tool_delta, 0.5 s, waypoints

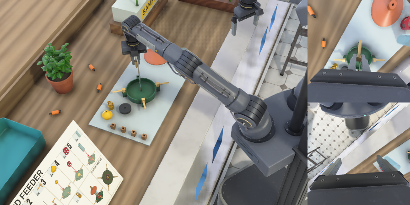R 334 1268 1481, 0 100 0, -87 0 -50, 110. L -168 1391 1420, 0 100 3, 100 0 9, 13. Base. Camera 2536, -5 77 64, 100 6 0

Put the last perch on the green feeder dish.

R499501500 L514502574500500491495 B500501500
